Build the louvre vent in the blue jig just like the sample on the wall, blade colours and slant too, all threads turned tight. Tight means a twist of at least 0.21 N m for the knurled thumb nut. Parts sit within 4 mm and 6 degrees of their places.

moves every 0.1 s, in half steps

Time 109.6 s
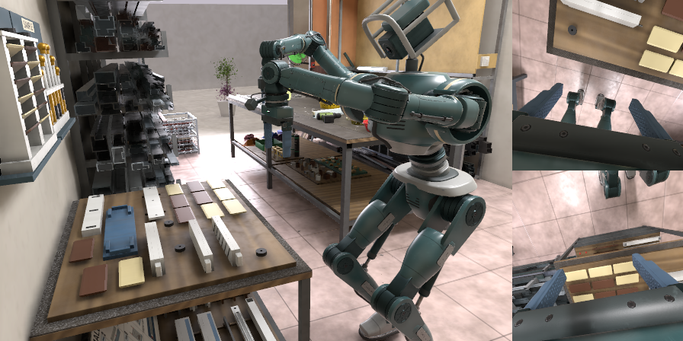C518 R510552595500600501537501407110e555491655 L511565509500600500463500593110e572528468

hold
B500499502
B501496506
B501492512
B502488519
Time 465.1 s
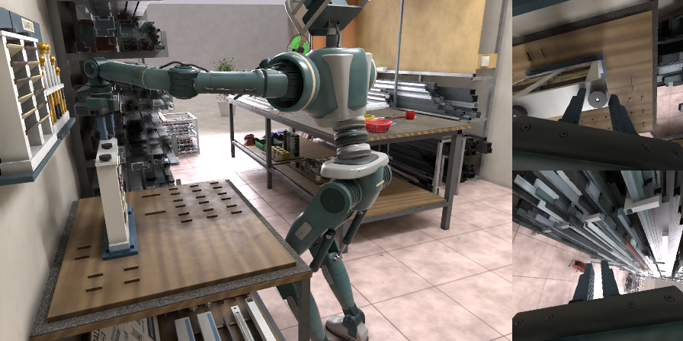C518 R470546684428558539449418527013e572510705 L376559548499600501504499600039e446516522

L500500500500396500500
L500500502500388500500
L500500502502384500500
L502500500502384500500
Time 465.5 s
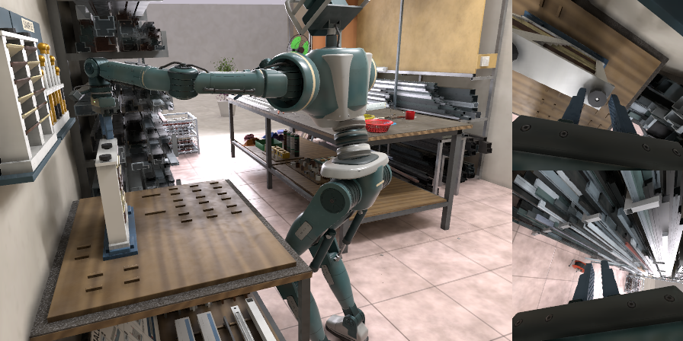C518 R470546684428558539449418528013e572510705 L376559549499600501433499574039e446516523

L502502498500384500500
L500500500500382500500
L500500500500382500500
L500500500500384502500
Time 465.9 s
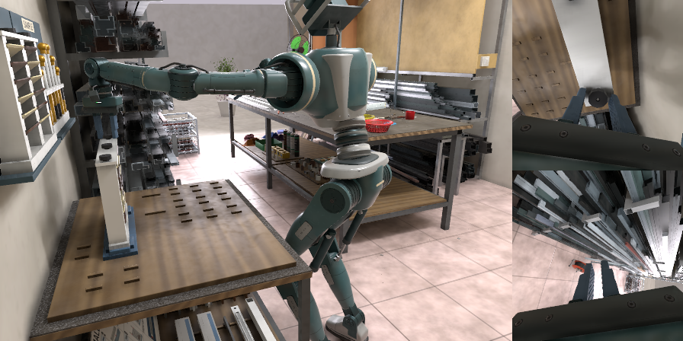C518 R470546684428558539449418528013e572510705 L376559548499600500400499500039e446516523

L500500500500384502500e501492496
L500500500502382500500
L500498500502382500500
L500500500500384500500
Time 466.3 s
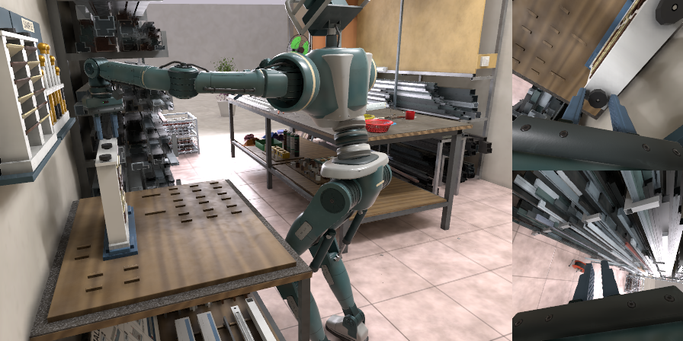C518 R470546684428558539449418528013e572510705 L376559548499600501433500426039e446516522

L500500500500384500500
L500500500500384500500
L500500500500382502500
L500500500500382502500
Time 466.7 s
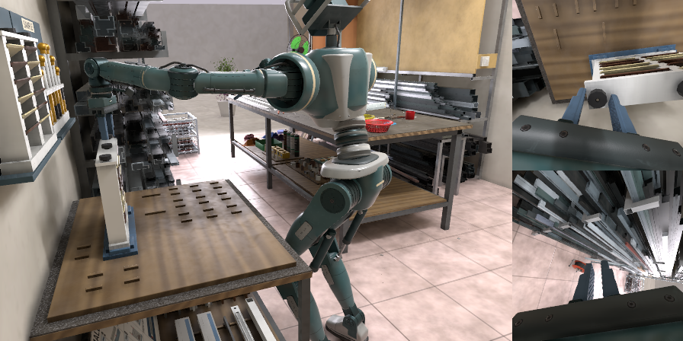C518 R470546684428558539449418527013e572510705 L376559548499600500510500400039e446516522

L500500500502384500500
L500500500502384500500
L500500500500384500500
L500500500500382500500
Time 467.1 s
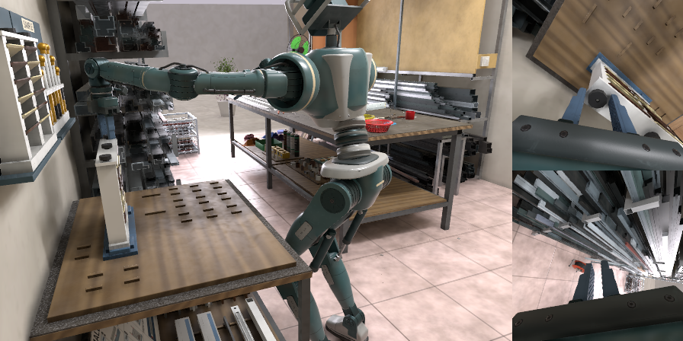C518 R470546684428558539449418527013e572510705 L376559548499600500580501440039e446516522

L500500500502382500500
L500500500502384500500
L500500500500384500500
L500500500500390500500
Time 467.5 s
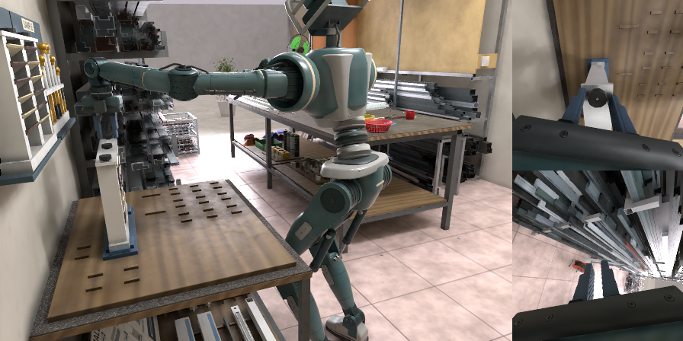C518 R470546684428558539449418527013e572510705 L376559548499600501598501519039e446517523

L500500500500400500500
L500500500500428500500
L500502500500464500500
hold
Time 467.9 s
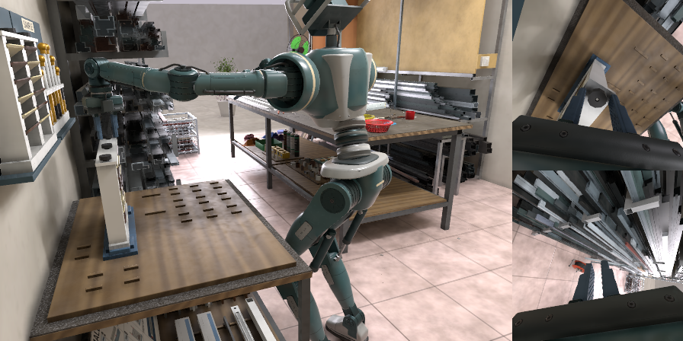C518 R470546684428558539449418527013e572510705 L376559548499600500575500566039e446517523

L500500500
L500498500500500500485
hold
L500500500
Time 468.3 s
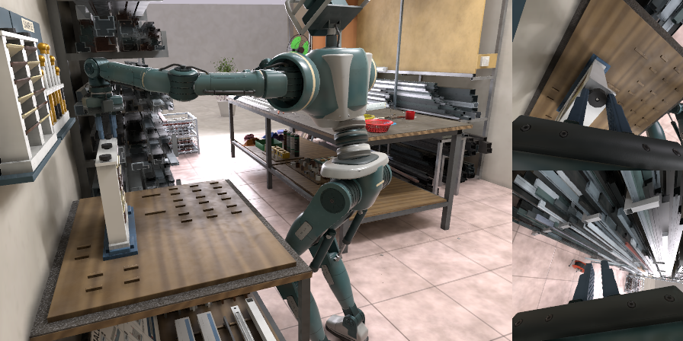C518 R470546684428558539449418527013e572510705 L376559548499600500575500566028e446517523

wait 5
L500502500
L500504500
hold
hold
L500504500500536500500
L500504500500572500500
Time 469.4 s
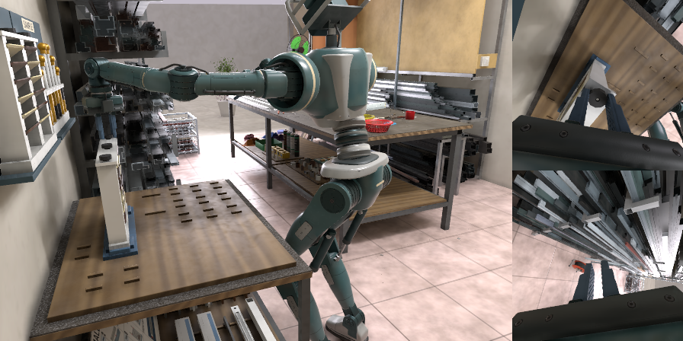C518 R470546684428558539449418527013e572510705 L376559548499600500580500560028e446517523

L500504500500598500500e500496498
L500504500500610500500
L500504500500616500500
L500504500498618500500
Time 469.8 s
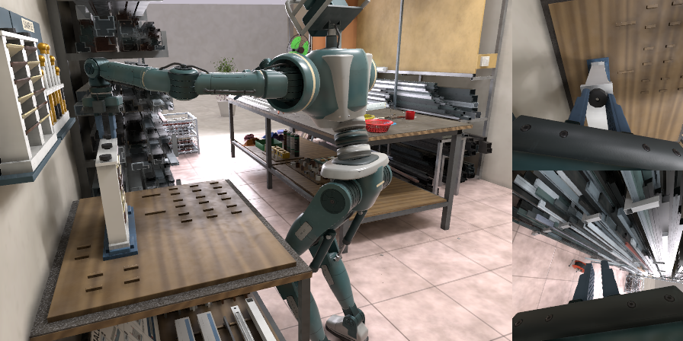C518 R470546684428558539449418527013e572510705 L376559548499600501599501489028e446517522

L500504500498618500500
L500504500498618498500
L500502500498618498500
L500502500498618498500
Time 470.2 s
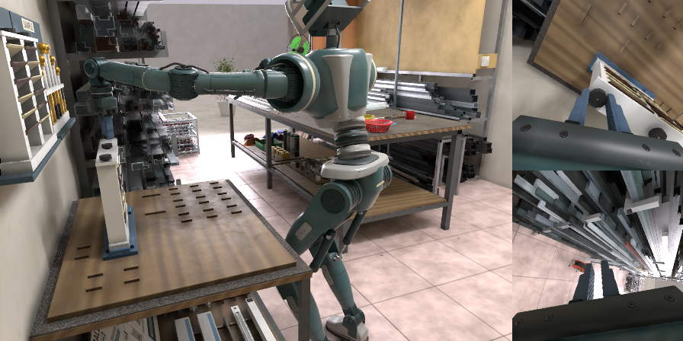C518 R470546684428558539449418527013e572510705 L376559548499600500559501419028e446517523

L500502500500618500500
L500502500500618500500
L500502500500618500500
L500502500498618500500
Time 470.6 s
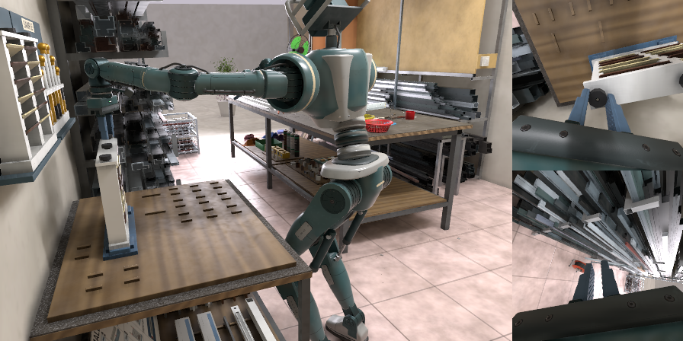C518 R470546684428558539449418527013e572510705 L376559548499600501479501402028e446517522

L500502500498616500500
L500502500498616498500
L500502500498616498500
L500502500500618500500e500492498
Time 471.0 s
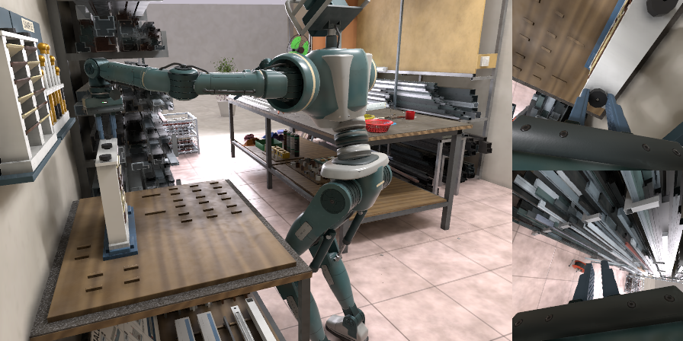C518 R470546684428558539449418528013e572510705 L376559548499600500414499450028e446517523

L500502500500618500500
L500502500500616500500
L500502500498616500500
L500502500498618500500
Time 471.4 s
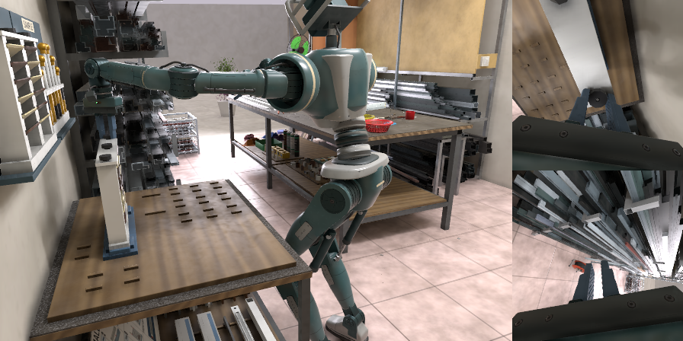C518 R470546684428558539449418527013e572510705 L376559548499600501405499530028e446516522

L500502500498618498500
L500502500500616498500
L500502500500616498500
L500500500498616500500
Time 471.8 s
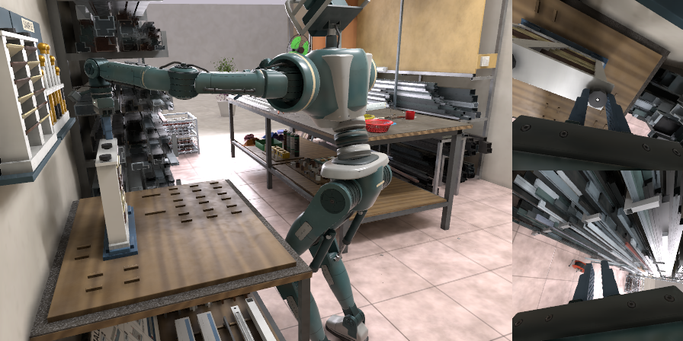C518 R470546684428558539449418527013e572510705 L376559548499600501458499591028e446516522

L500500500498606500500
L500500500500588500500
L500500500500554500500
hold
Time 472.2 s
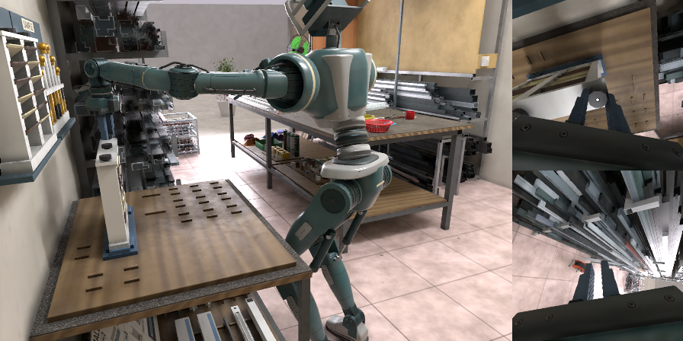C518 R470546684428558539449418527013e572510705 L376559548499600501518499598028e446516522

hold
hold
L500502500500500500511
hold
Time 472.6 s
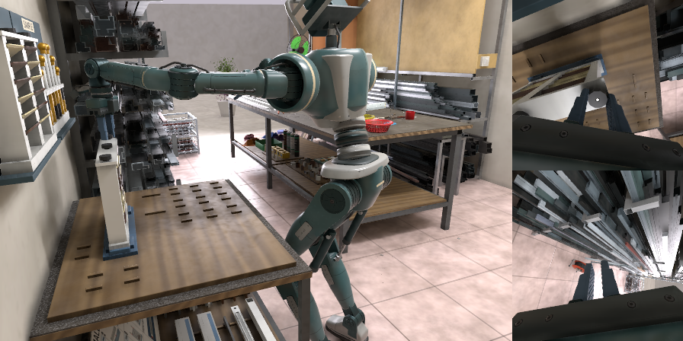C518 R470546684428558539449418527013e572510705 L376559548499600501520499598034e446516522

hold
hold
L500500500500482500500
L500500500500448500500
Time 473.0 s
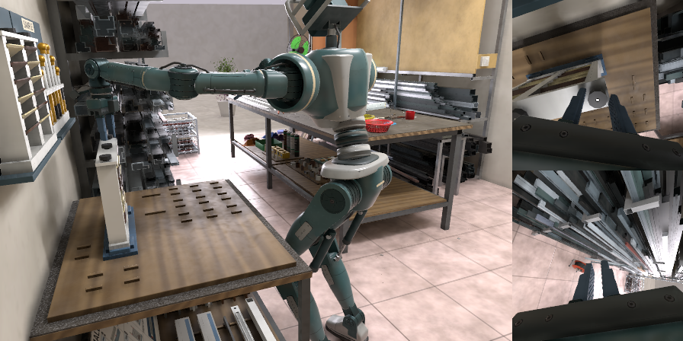C518 R470546684428558539449418527013e572510705 L376559548499600501511499599039e446516522

L500500500500418500500
L500500500500398500500
L500500500500388500500
L500500500502384500500
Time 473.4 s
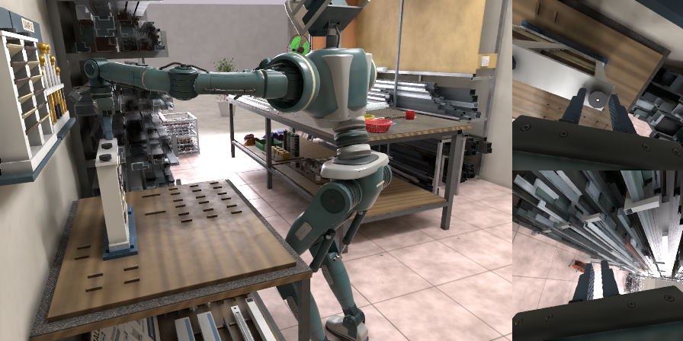C518 R470546684428558539449418527013e572510705 L376559548499600500441499581039e446516522

L500500500502382500500
L500500500500382500500
L500500502500384500500e502494500
L500500502500384502500
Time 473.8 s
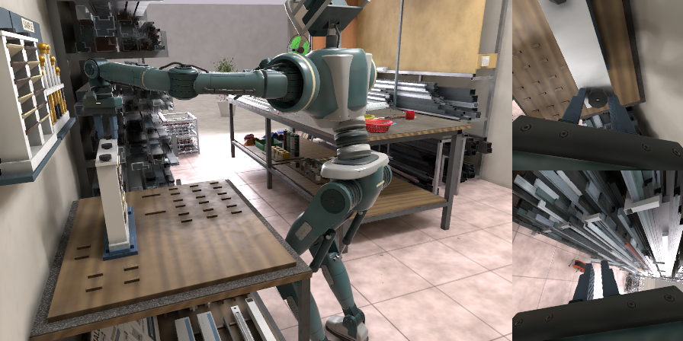C518 R470546684428558539449418528013e572510705 L376559548499600500401499511039e446516523

L500500500502384502500
L500500498502384500500
L500500498502382500500
L500500500500382500500
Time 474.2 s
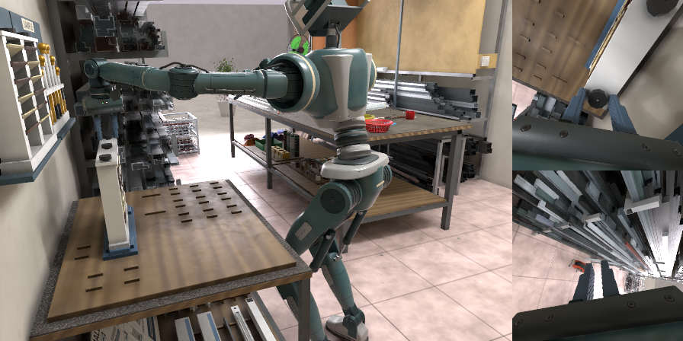C518 R470546684428558539449418527013e572510705 L376559548499600501426500433039e446516522

L500500500500384500500
L500500500500384500500
L500500502500384500500
L500500502500384500500
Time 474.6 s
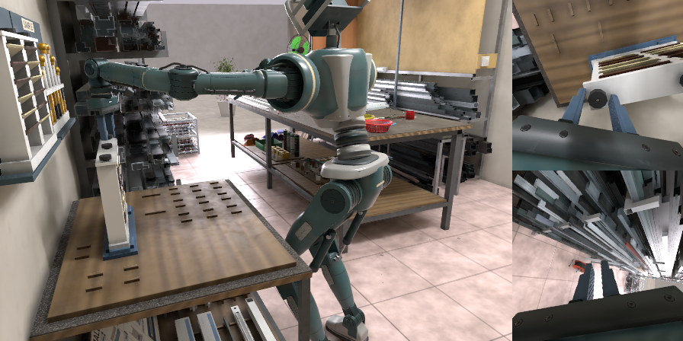C518 R470546684428558539449418527013e572510705 L376559548499600500499500400039e446517523

L500502500500382500500
L500502500500382502500
L500500500500390502500
L500498500502402500500
